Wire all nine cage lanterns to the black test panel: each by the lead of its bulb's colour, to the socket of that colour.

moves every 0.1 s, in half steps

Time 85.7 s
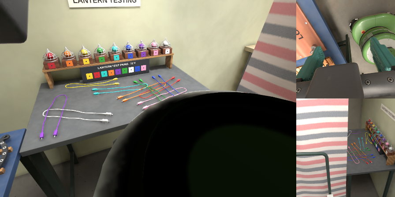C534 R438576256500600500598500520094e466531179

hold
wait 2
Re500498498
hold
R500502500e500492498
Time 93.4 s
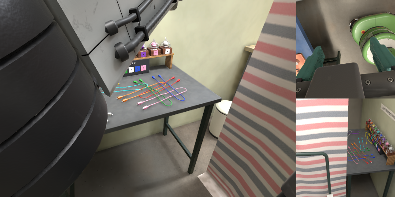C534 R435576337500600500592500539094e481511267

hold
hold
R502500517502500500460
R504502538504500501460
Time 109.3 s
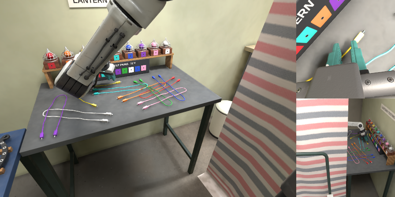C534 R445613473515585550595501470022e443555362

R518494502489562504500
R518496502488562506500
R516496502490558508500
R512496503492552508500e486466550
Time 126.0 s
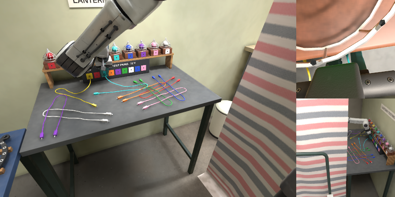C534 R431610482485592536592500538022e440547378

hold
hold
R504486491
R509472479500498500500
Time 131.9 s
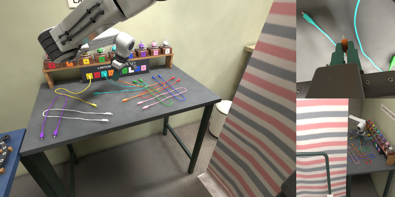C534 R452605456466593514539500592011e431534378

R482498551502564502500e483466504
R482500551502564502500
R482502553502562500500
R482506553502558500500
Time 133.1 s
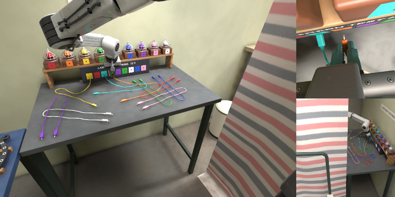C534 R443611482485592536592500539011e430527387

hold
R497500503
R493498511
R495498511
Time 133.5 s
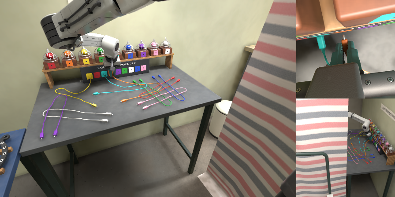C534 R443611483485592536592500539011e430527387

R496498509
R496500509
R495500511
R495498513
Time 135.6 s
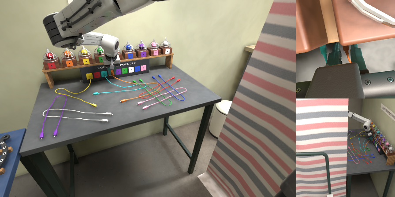C534 R442608485484592537592500539022e431526390

R527456463498496500500e478476472
R549458448498492498500e480482471
R578472448497482497500
R603490460495476497500
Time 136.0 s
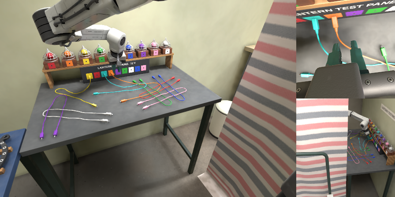C534 R455601475483593533588500547022e427523385

R617506482493474496500
R607514500493474496500e545530564
R586530511495478497500e548530560
R560540516496484499500e545532547
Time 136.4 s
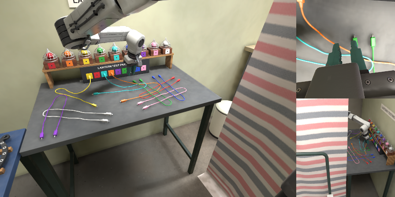C534 R475606476480594526579500561022e436529396

R536538514498490500500e533526528
R518530510e521518515
R507516506e509508506
hold
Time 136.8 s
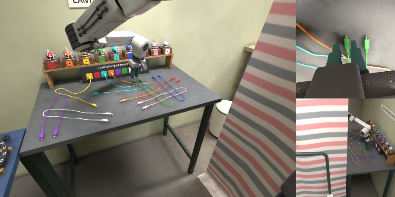C534 R479612478479595525577500564022e441533400

hold
hold
R502510498498502498497
R504522499495506495500
R504530499493508494500
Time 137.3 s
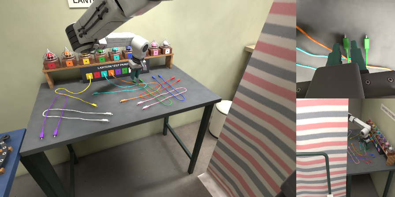C534 R479614477481595524578500562021e442534400

R502532498493508494500
R502528498497506497500
R502518498
R500508500
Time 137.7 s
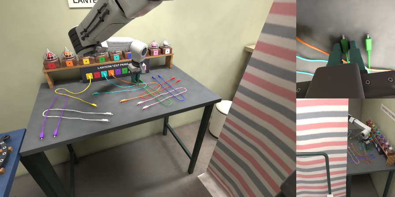C534 R480619477484596522581500559019e443537400

R500502500
hold
R500500498500500500481
hold
hold
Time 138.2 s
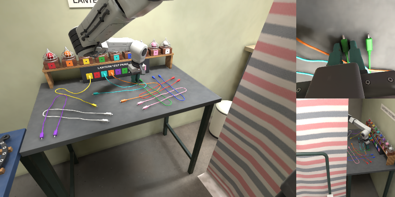C534 R479620477484596522581500559019e443537400

hold
hold
hold
hold
hold
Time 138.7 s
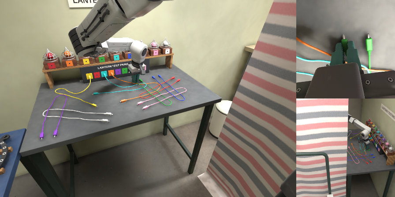C534 R479620477484596522581500559011e443537400

R500482500
R498464500e487478503
R494440499502502500500e478466499
R489420495503506503500e467458490
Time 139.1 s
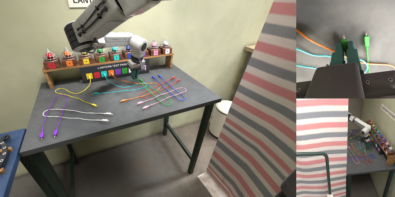C534 R479611477484596523582500558011e441533400

R472402487507510506500e454448475
R453396479509512506500e444440458
R429408467511514507500e438442432
R411430459513516507500e439448410
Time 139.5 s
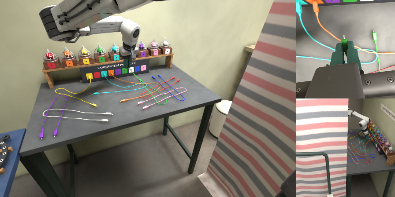C534 R467590472482593532587500550011e429521391

R394454459513516507500e447458398
R386470470513514507500e461470401
R390486495511512507500e475478429
R403496521507510504500e488484464
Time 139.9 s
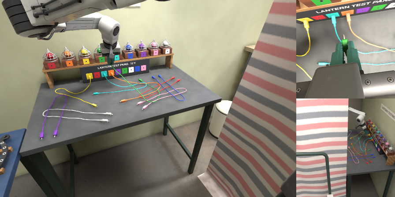C534 R444585468482589541591500541011e420514371

R426502538505506503500e497490497
R447504543
R469504538
R482504527
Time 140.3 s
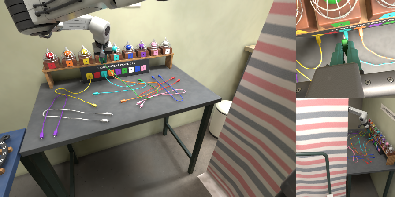C534 R433586476481588543592500539011e421513373

R491502514502500500500
hold
hold
hold
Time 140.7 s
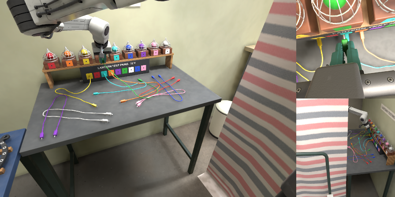C534 R433586477481588544592500539011e421514374

hold
R499498506
R497498512
R497500512
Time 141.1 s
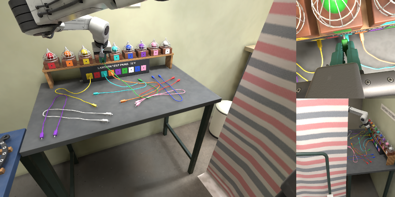C534 R432586479481588544592500539011e421514376

R496500509
R496498509
R495498511
R495500513
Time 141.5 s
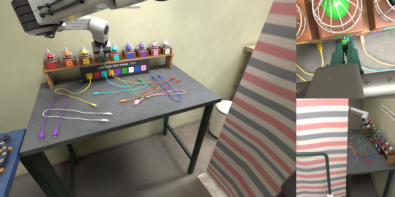C534 R431586481482588543592500539011e422514377

R494498517
R494498519
R491498521
hold
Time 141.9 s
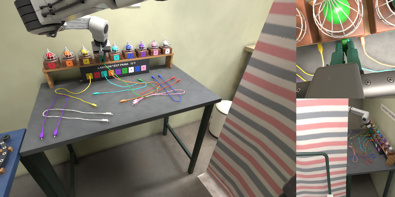C534 R431586482482589542592500539011e422514379

hold
hold
hold
hold
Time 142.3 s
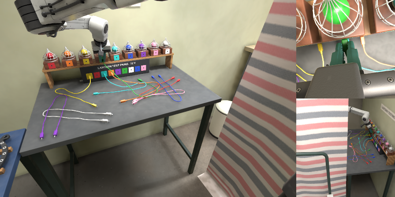C534 R431586482482589541592500539011e422514380

hold
hold
hold
hold
R496498509
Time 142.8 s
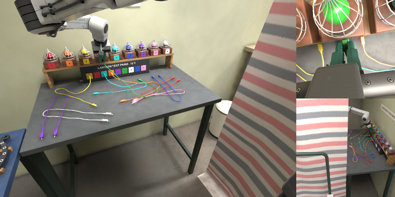C534 R431586482482589541592500539011e422514380

R500500502506500501511
hold
hold
hold
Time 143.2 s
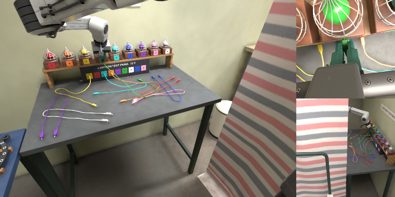C534 R431586482482589543592500539012e422514379

R500498502
hold
hold
hold
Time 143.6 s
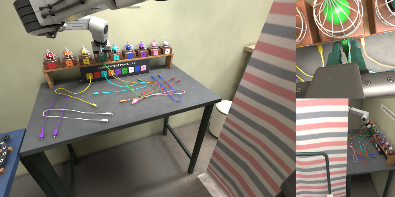C534 R431586482482588543592500539022e422514378

R506484493e495484497
R514466485
R533454473500498500500
R556454463498494500500
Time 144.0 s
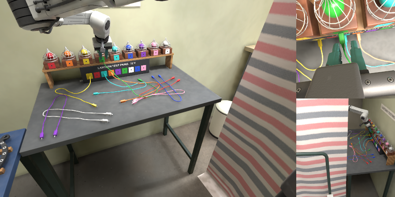C534 R436579478481588543592500540022e421510376

R586466464496488499500e498486508
R610484470494480499500e510496539
R623496483495476497500e523506569
R626504496493472496500e535518588
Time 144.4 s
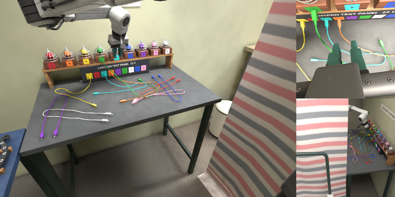C534 R459576473477590537585500553022e422509383

R624514506493472496500e551530600
R618528515495472495500e562540598
R600556521495474495500e567550585
R580584527495478497500e569560567
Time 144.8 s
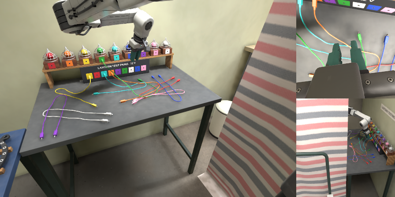C534 R482585476473592528573500569022e434518403

R551598528497486497500e562560545
R529600525498492498500e548554523
R511588523e536544512
R504572519e527532506
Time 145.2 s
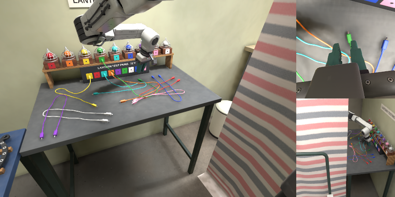C534 R488605482473593525568500573022e446529410

R499552514
R498534508
R499518504
hold
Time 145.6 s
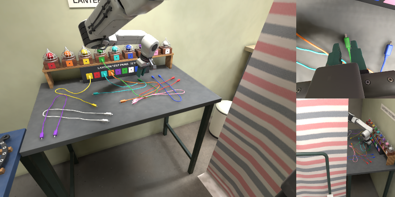C534 R488612483473593526569500573022e449533410

hold
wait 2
R500510502500498500500
R500522502500496500500
R502532500500496500500
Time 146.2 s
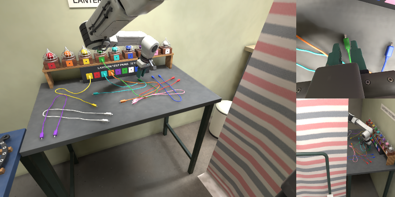C534 R488614484473593525568500574022e450534410

R500534500500496500500
R502530500500496500500
R500518500
R500508500
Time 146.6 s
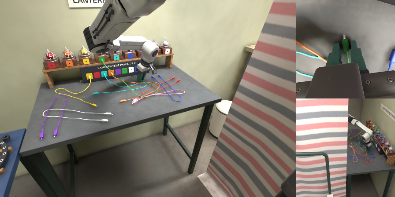C534 R488620484472593525566500575022e453538410

hold
hold
R500500498500500500478
hold
hold
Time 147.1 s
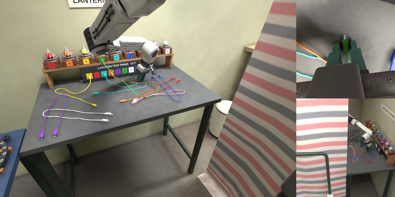C534 R488620484472593525566500575018e453538410

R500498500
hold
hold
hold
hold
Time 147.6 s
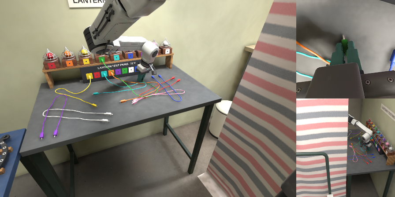C534 R488620484472593525566500575011e453538410

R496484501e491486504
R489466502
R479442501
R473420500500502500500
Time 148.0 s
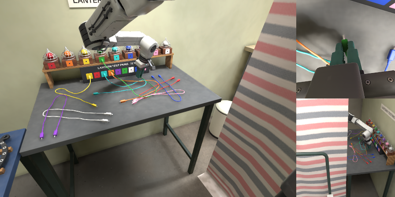C534 R485611484472593525566500575011e449534410

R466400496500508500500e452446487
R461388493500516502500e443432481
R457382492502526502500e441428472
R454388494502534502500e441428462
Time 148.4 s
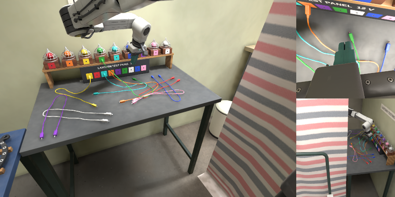C534 R476587483475592530576500564000e438521405

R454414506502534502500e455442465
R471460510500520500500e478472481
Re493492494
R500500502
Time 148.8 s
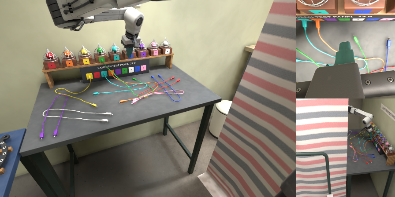C534 R471579484479592533584500554000e432513401

hold
R502498498500500500522
R510492490500498500500
R519486482500494500500
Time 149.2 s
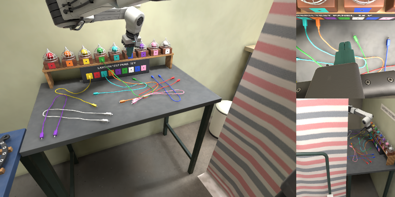C534 R472578482478592533583500555004e432513401

R533496483500488500500
R543518489498482500500
R534556502498476500500
R513590513498472500500e541550528
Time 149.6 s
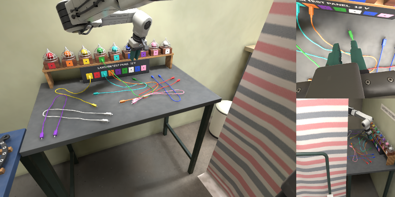C534 R479586481474592528574500567022e436517405

R499602520498476498500e538550521
R495596521500482498500e536548514
R494580517500490500500
R494566515
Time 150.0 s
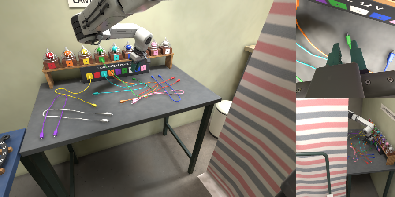C534 R478605486472593524566500575022e444528409

R497548512
R498532508502500500500
R497516503
hold
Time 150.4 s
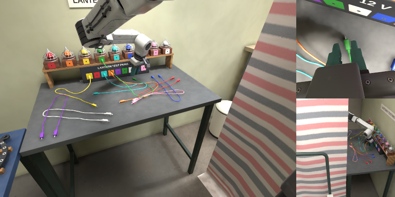C534 R478611487472593525566500575022e447532409

R500500500
hold
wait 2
R502510498498498498500
R505524497498494498500
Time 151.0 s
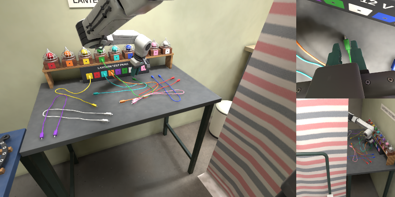C534 R478613487472593524565500576022e447532409

R505534497498494498500e513512505
R504534499498494498500
R500528500498496498500
R500520498
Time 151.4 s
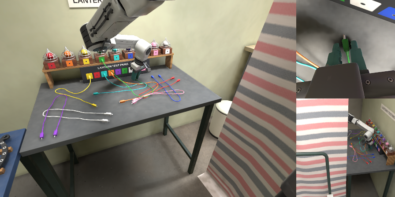C534 R478620487473594522562500578022e450535410

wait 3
R500500500500500500478
hold
hold
R500498500
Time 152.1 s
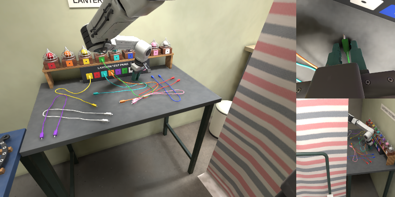C534 R479621487473594522562500578022e451536410

hold
hold
hold
hold
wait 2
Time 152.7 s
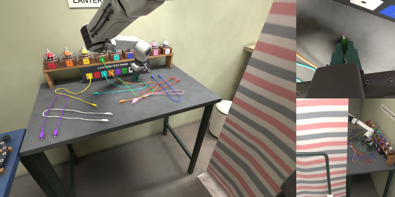C534 R479621487473594522562500578011e451536410

R498486502
R493474503500502500500
R487466503500512502500
R485468505502524502500
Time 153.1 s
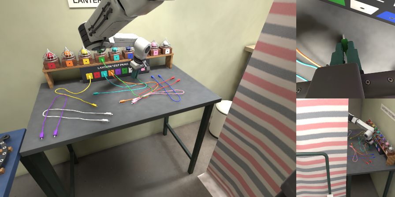C534 R477616487473594523565500576011e448534409

R480470508503538503500e467472484
R477476511503546503500e465470482
R477482511503546503500e468474480
R475488511502540500500
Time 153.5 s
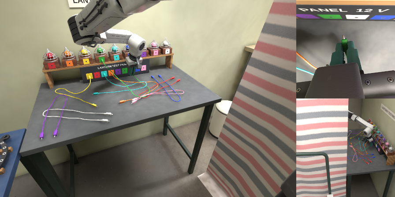C534 R473611489480592532585500553011e441528405

R469490511502530500500
R465494508502518500500
R470500504
R480506499500502500500
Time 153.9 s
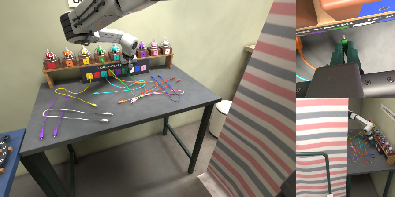C534 R466610491485592536592500539011e438526402

R490506498
R496502499
hold
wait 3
R497498505
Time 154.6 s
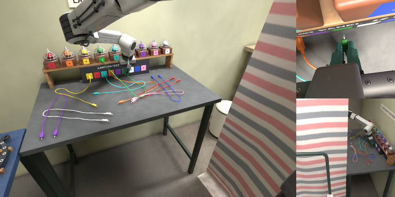C534 R465611491485592536592500539011e438526401

R496498509
R495498511
R496498509
R496498509
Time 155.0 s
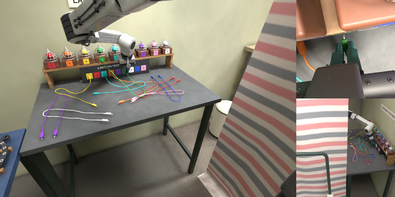C534 R464611493485592536592500539011e438526402

R498500510
R495500513
R492498517
R491498521
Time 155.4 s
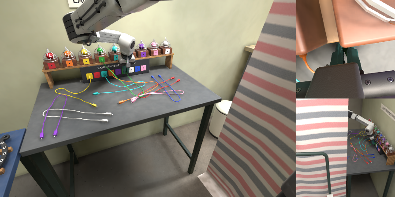C534 R463611495485592535592500539011e440526404

R492498519e506494512
R492498519
hold
hold
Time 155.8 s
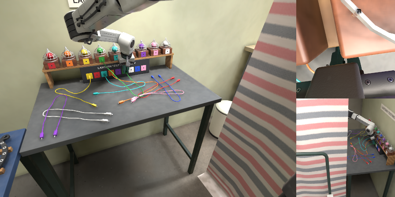C534 R463611495486593533592501539011e440526405

R494500509
R498500502508500502511
hold
hold
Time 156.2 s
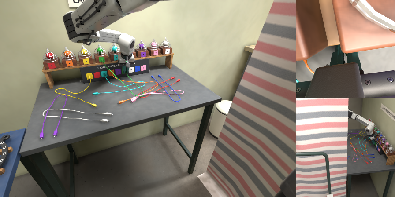C534 R463611495485592535592500539011e439526404

hold
hold
R500500500
hold
